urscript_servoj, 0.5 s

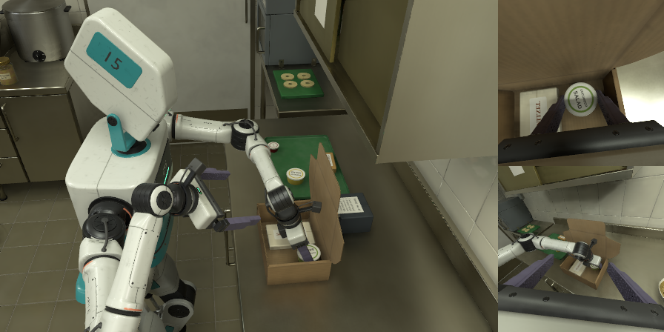R joints 76 75 -21 139 -71 73 47, 356 -155 1234, 60 61 -52, 54 -78 -31, 128. L joints 84 3 -92 76 -117 84 83, 560 -29 891, 37 5 -93, 13 -99 0, 70. Torso joints 358. Base. Camera 399 -917 1916, -2 79 -61, 100 2 0
servoj([1.3315, 1.3175, -0.3640, 2.4277, -1.2462, 1.2768, 0.8287]) # right
rq_move(0) # right
servoj([1.4661, 0.0558, -1.5999, 1.3335, -2.0499, 1.4608, 1.4458]) # left
rq_move(115) # left
set_torso([0.358])
set_base([0.000, 0.000, 0.0000])

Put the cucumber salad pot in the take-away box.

servoj([1.3306, 1.3178, -0.3638, 2.4277, -1.2461, 1.2758, 0.8280]) # right
servoj([1.4410, 0.0531, -1.6169, 1.3226, -2.0714, 1.4349, 1.4517]) # left
rq_move(93) # left
set_base([0.000, 0.000, 0.0001])
